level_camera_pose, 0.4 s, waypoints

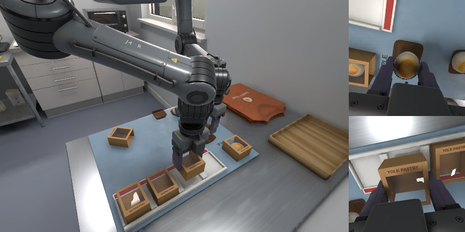R 48 429 350, 0 100 0, -85 0 -52, 68. L 143 446 533, 0 100 0, -56 0 83, 44. Base. Camera 532, 1 59 80, 100 -1 0
R512607337500600500415500448068 L536612383500600500444500583044 B500500500

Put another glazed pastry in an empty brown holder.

R512611337500600500415500448066 L536615383500600500444500583042
